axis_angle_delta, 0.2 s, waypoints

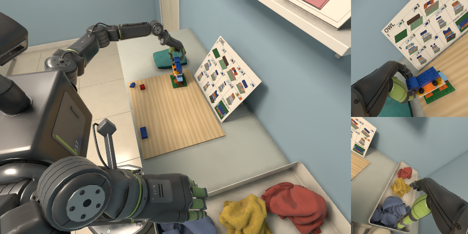R 370 -260 414, 0 0 -100, 100 0 0, 96, tips 15 -12 123, 21 106 124, 4 106 125, -13 107 122, -28 104 102. L 519 581 159, 0 -1 -100, -100 -3 0, 36, tips 15 -21 124, 23 -72 125, 7 -73 125, -10 -42 57, -22 -42 51. Base. Camera 377 -349 820, 7 59 -80, 99 -16 -3

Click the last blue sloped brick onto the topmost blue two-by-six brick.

right position: 0.0 0.0 0.0; rotation: 0.71 -0.70 0.01 0.1
left position: 0.0 0.0 0.0; gripper: 4.2; thumb: 0.0 0.3 0.0; index: 0.1 -0.3 0.0; middle: 0.0 -0.3 0.0; ring: 0.0 0.3 0.4; little: 0.1 0.2 0.6
base: 0.0 0.0 0.0
